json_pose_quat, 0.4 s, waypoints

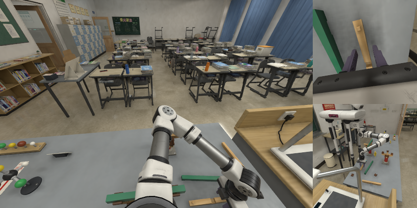R 353 -334 30, 0 0 -100, -100 2 0, 40. Base. Camera 257 -10 683, 80 -9 -59, -11 -99 0
{"arm": {"position": [0.353, -0.334, 0.030], "rotation": [0.001, -0.700, 0.714, -0.001], "gripper": 0.040}, "base": [0.000, 0.000, 0.000]}

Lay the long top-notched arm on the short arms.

{"arm": {"position": [0.352, -0.333, 0.023], "gripper": 0.041}}
